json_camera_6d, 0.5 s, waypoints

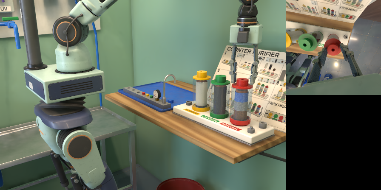R 353 -61 1085, 3 96 29, 86 12 -50, 51. Base. Camera 479, -3 -96 -29
{"arm": {"position": [0.353, -0.061, 1.085], "rotation": [0.513, -0.262, 0.817, 0.858, 0.125, -0.498], "gripper": 0.051}, "base": [0.000, 0.000, 0.000]}

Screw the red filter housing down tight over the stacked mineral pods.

{"arm": {"position": [0.353, -0.062, 1.085], "rotation": [-0.523, -0.234, 0.820, 0.852, -0.170, 0.495], "gripper": 0.051}, "base": [0.000, 0.000, 0.000]}
